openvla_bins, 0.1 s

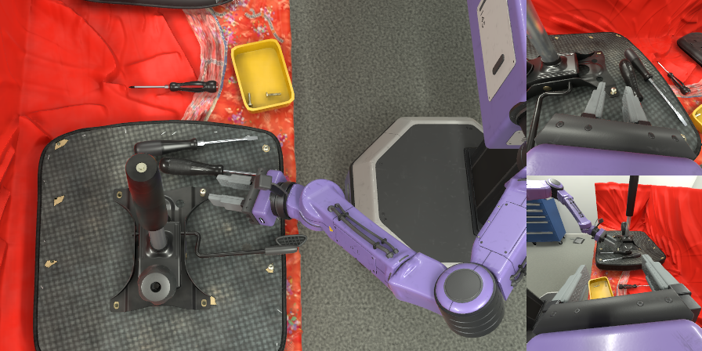R -39 -458 1551, -9 99 -11, -97 -11 -22, 94. L -80 29 1579, -88 -12 47, 34 -84 43, 33. Camera 1609, 5 -36 -93

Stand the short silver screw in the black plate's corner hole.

128 128 128 128 128 128 255 135 128 121 128 137 124 109
